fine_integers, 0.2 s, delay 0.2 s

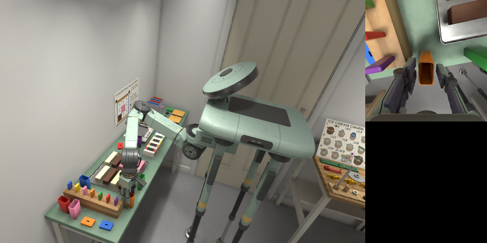R 454 303 79, 0 0 -100, -20 -98 0, 39. Base. Camera 144 909 947, 16 -83 -53, -95 -27 14
45414,30283,7942,-31248,3145,-10,3888,0,0,0

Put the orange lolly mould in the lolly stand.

45420,30266,7957,-31250,3146,-14,2185,0,0,0
